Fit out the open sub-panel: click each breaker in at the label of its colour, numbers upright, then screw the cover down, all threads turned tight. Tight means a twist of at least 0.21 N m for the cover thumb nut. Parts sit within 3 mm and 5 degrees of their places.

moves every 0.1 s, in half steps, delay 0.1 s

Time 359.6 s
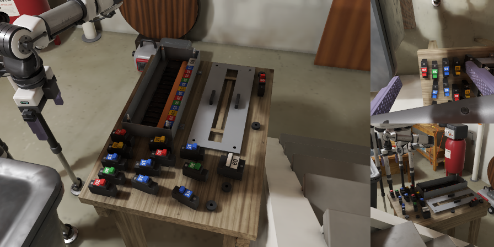C548 R411654390501600501507499600110e439615473

hold
B502502500
B508508500
B515515500
B523523500
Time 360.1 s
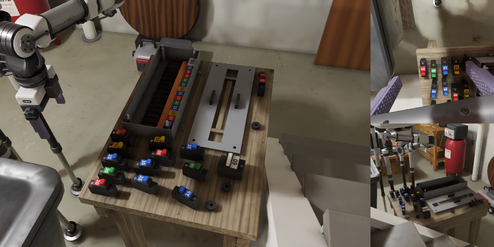C548 R413654392501600501507499600110e440615474

B529529500
B534534500
B536537500
B538538500
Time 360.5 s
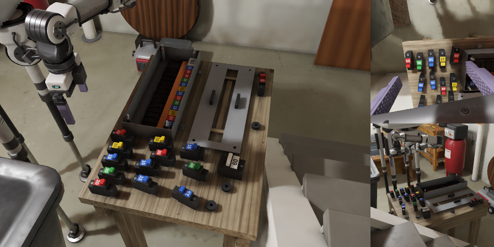C548 R430654406501600501507499600110e457615489

B538538500
B536536500
B532533500
B527528500
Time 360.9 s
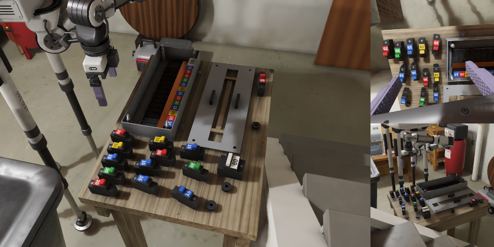C548 R447654421500600500507500600110e474615504

B522522500
B515514500
B507507500
hold
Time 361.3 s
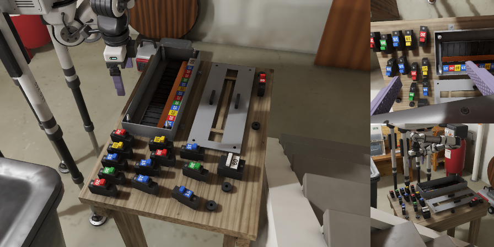C548 R454654428500600500507500600110e481615510

hold
hold
hold
hold
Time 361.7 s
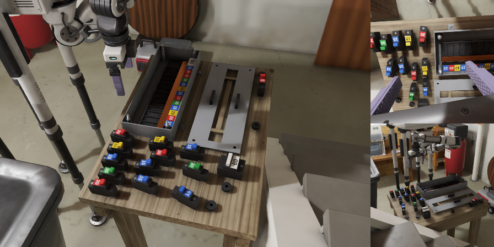C548 R454654427501600501507499600110e481615510

hold
R501504492500494500500
R504510482500488500497
R508520465500476500500
R514530449500464500494
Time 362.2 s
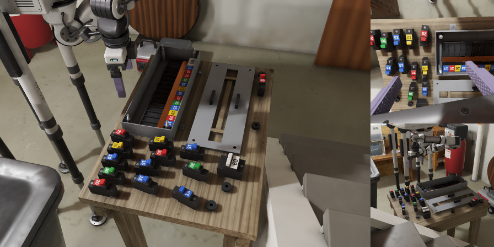C548 R454655426500600501503499600110e481614509

R518540430500452500500
R520548414498440500495e515516421
R521554404498434500500e516528411
R524556400500432500496e506516410
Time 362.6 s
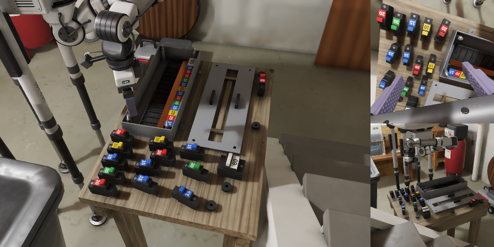C548 R458663411500600501468499595099e483614497

R524556400500430500500
R522558400498430500497
R521564406498434498500
R520568418498444498500
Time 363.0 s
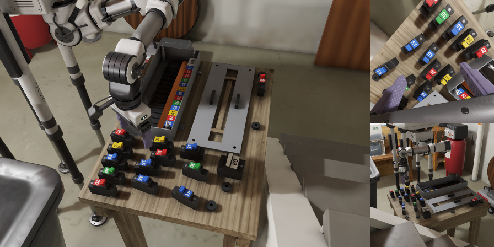C548 R462676389500600501425499566092e483617477

R512574449498464500500
R504574478498484500500
R503558494
R500536498
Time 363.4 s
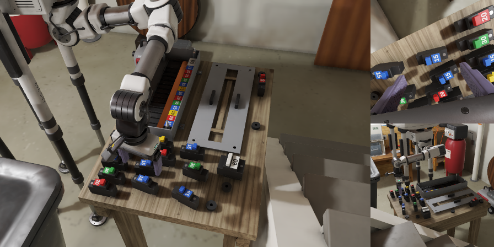C548 R465691378500600501409500542092e482623465

R498516500
R500504500
hold
hold
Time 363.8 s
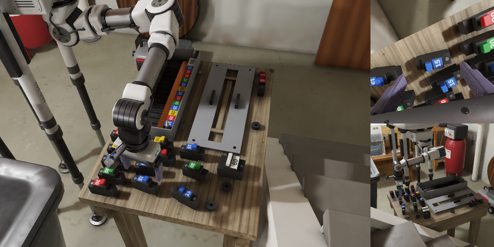C548 R465696377500600500409500542092e483626465

R498510500
R498522500
R496542500500498500500
R496560500
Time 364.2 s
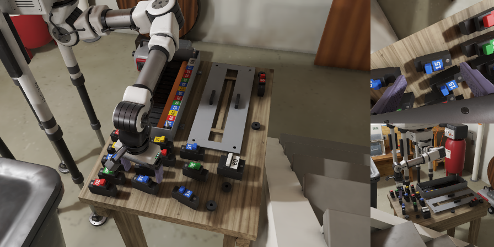C548 R465700377500600500409500542092e483627464

R496568500
R498566500502500500473
R500548500
R502530500
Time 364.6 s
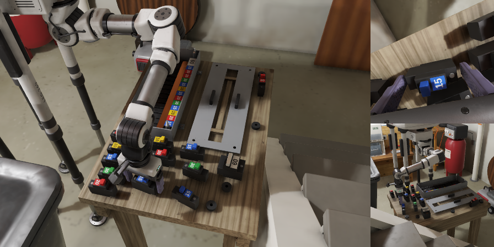C548 R464714377500600501409499541092e484633462

R502514500
hold
hold
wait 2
R500492500
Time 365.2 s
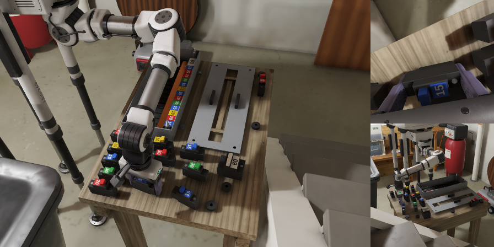C548 R464716377500600501409500541075e484635462

R500476500
R500448500
R500424502
R499406508
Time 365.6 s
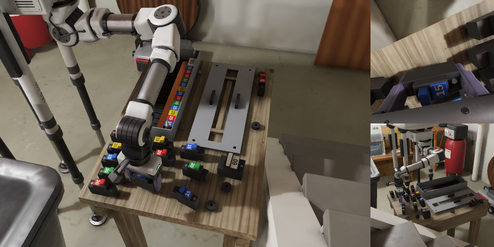C548 R464708377500600501409500541075e484633463

R499400522500498500500
R499428558500494500500
R501466595500492500500
R501490613500492502500
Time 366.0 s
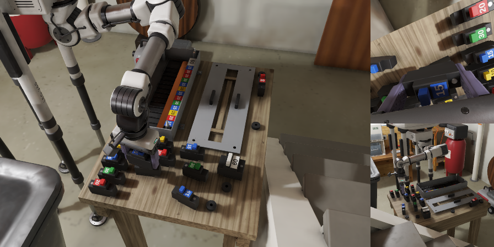C548 R464691389501600500407501538075e484621476

R501498617500490502500
R501500617502490500500
R500502619502490500500e497512616
R500502619500490502500e492532620
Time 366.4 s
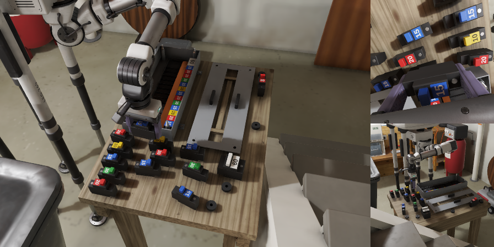C548 R465690412501600501405501532075e484618495

R501502615500490502500e480524619
R501504601502492500500e472508603
R499508580502494500500
R501516544500496500500
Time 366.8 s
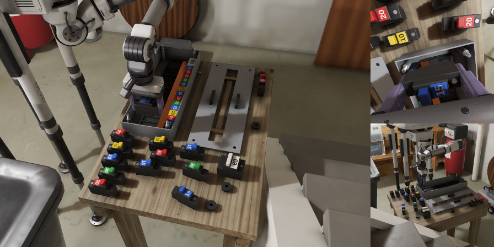C548 R465691435500600500403500526075e481622520

R500522516
R500516502
hold
hold
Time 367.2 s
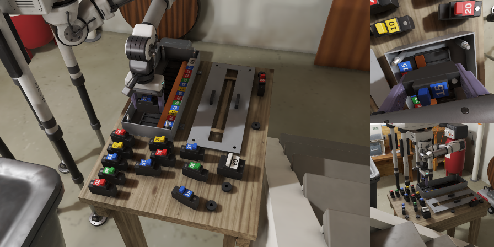C548 R465694438500600500403500524075e479624527

hold
R500510500
R498526500
R498544502
R498554502
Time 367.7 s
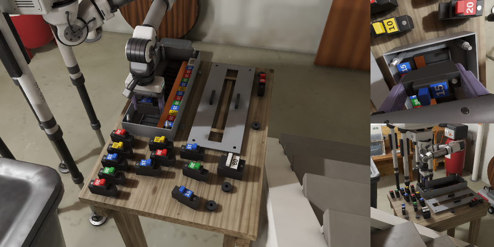C548 R465697438500600500403500524075e479625526

R498554500
R500546500
R500536500
R500528502
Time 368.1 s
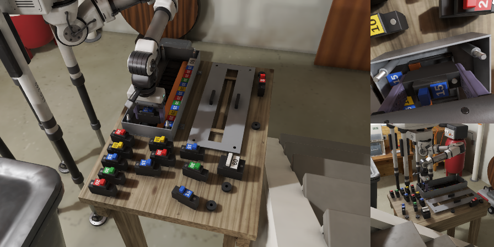C548 R464709439500600500403500525075e481631525

R500524500
R500522500
R500524502
R500530502500500500500
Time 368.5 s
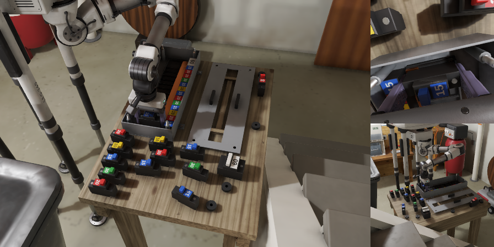C548 R464713438500600500403500524075e482632524

hold
hold
R500526502
R500520502
R500512502
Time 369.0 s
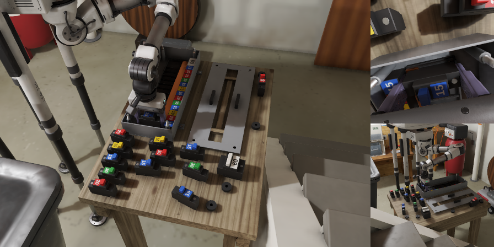C548 R464713438500600501403500524075e482632524

R500504502
R500500502
R500498502
hold
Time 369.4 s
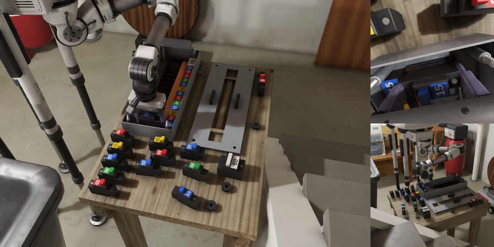C548 R464713438500600501403500524075e482632524

hold
R500498502500500500510
R500500502500500500504
hold
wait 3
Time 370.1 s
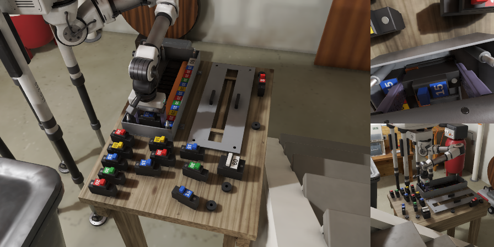C548 R464713439500600501403500524079e482632524

R500498500
R500496500
R500488500
R500476500
R500454500
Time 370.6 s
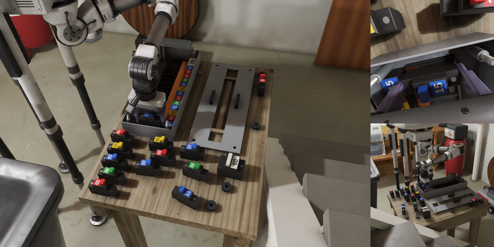C548 R464711439500600501403500524079e481631525

R501436494500500500503
R509434471
R519442444500500500506
R525466418
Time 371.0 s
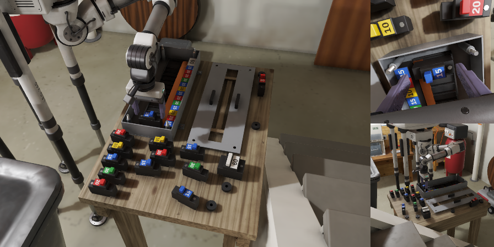C548 R466698435501600500403500524079e481624520

R531488401500500500510
R534500393
R534502395
R529504409
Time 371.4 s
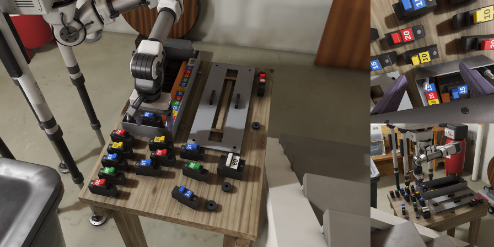C548 R472695413500600501403500524089e486625498

R522506428
R515514459
R506518485500500500503
R502514498
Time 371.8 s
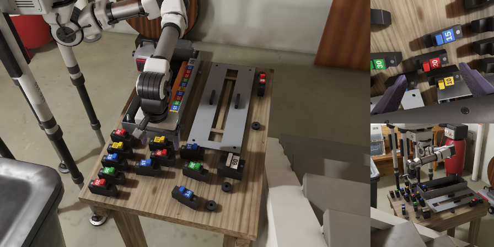C548 R476696401500600501403500524089e487627489

hold
hold
hold
hold
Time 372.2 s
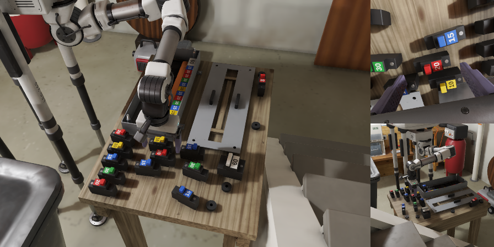C548 R476698400500600501403500524092e487628488

hold
R500508500
R500520500
R500540500
R500556500
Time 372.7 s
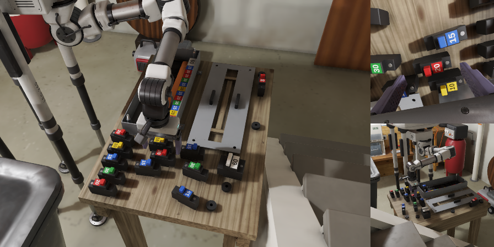C548 R477701400500600501403500524092e487629488

R500562500
R500558500500500500473
R500544500
R500528500
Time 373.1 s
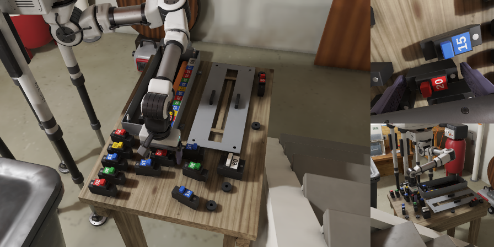C548 R476714400500600501403499524092e489635487

R500512500
R500504500
R500500500
hold
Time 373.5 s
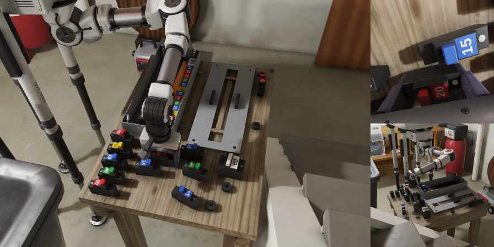C548 R476716400500600501403499524075e489637487

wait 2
R500490500
R500476500
R500452500
R500430502
R497408506
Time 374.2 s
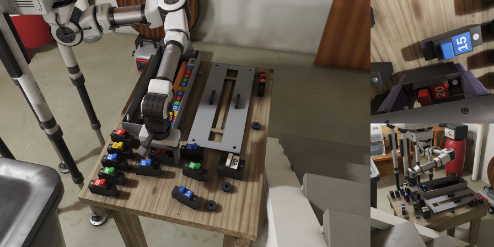C548 R476711400500600501403500524075e488634487

R496402516500500500500
R486428549e492466553
R478462586
R476486606
